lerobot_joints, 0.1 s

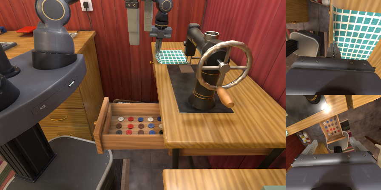R joints -46 39 -12 78 -9 75 40, 443 48 1018, 0 0 -100, 0 -100 0, 110. L joints 41 36 1 85 -23 52 -100, 399 519 800, -8 -2 -100, 96 27 -8, 2. Torso joints 469. Camera 559 -362 1130, -22 78 -58, 96 27 0
{"right_j1.pos": -46.1, "right_j2.pos": 39.5, "right_j3.pos": -11.5, "right_j4.pos": 78.3, "right_j5.pos": -9.1, "right_j6.pos": 75.0, "right_j7.pos": 39.7, "right_grip.pos": 100, "left_j1.pos": 41.3, "left_j2.pos": 36.2, "left_j3.pos": 1.4, "left_j4.pos": 85.3, "left_j5.pos": -23.1, "left_j6.pos": 51.8, "left_j7.pos": -100.3, "left_grip.pos": 2, "t1.pos": 469.0}

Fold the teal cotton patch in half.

{"right_j1.pos": -46.1, "right_j2.pos": 39.5, "right_j3.pos": -11.5, "right_j4.pos": 78.3, "right_j5.pos": -9.0, "right_j6.pos": 75.1, "right_j7.pos": 39.7, "right_grip.pos": 100, "left_j1.pos": 39.4, "left_j2.pos": 40.2, "left_j3.pos": 0.9, "left_j4.pos": 77.6, "left_j5.pos": -23.1, "left_j6.pos": 61.1, "left_j7.pos": -100.1, "left_grip.pos": 0, "t1.pos": 469.0}
